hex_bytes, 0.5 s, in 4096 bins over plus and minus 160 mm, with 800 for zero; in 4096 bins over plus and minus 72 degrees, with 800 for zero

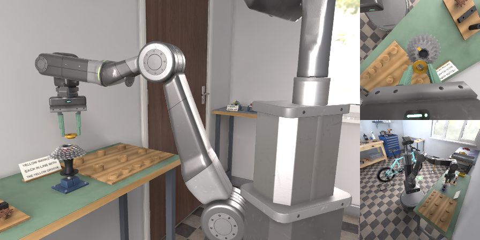R -371 207 865, 0 100 0, -93 0 -37, 39. Base. Camera 381, 0 19 98, 100 0 0

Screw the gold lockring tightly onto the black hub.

9498868337F78005F1BC6800800800
